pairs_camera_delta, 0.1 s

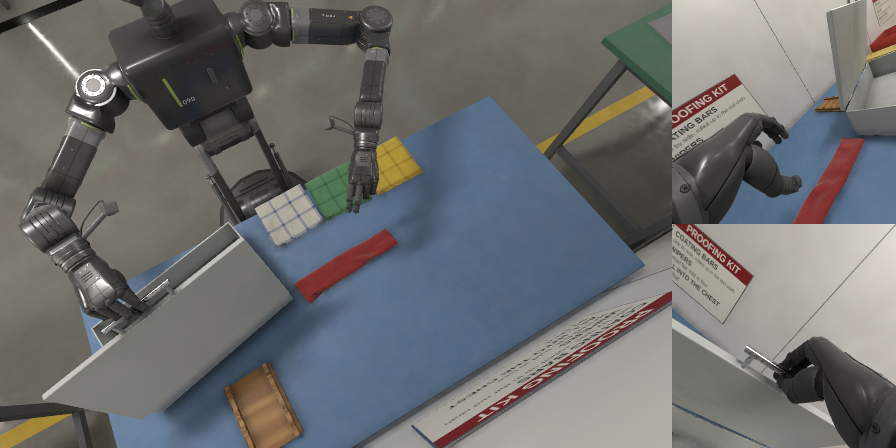R -390 171 761, 37 65 66, 55 42 -72, 0, tips 16 47 121, 23 52 125, 5 43 120, -10 43 56, -22 42 51. L 47 -64 1021, -7 76 64, 7 -64 76, 60, tips 15 -9 124, 24 -84 125, 6 -84 125, -10 -40 66, -22 -39 59. Base. Camera 2019, -6 -38 -92

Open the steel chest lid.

R: position x=+22 y=+18 z=-21 rotation rx=+0.7 ry=-0.3 rz=+0.6 thumb thumb_x=+3 thumb_y=+26 thumb_z=-15 index index_x=-5 index_y=-20 index_z=-10 middle middle_x=+0 middle_y=-7 middle_z=-4 ring ring_x=+0 ring_y=+0 ring_z=+0 little little_x=+0 little_y=+0 little_z=+0 | L: position x=+0 y=+0 z=+0 rotation rx=-0.1 ry=+0.0 rz=+0.0 grip=+1 thumb thumb_x=+0 thumb_y=+0 thumb_z=+0 index index_x=+0 index_y=+0 index_z=+0 middle middle_x=+0 middle_y=+0 middle_z=+0 ring ring_x=+0 ring_y=+0 ring_z=+0 little little_x=+1 little_y=+0 little_z=+0 | base forward=+0 left=+0 turn_left=+0.0
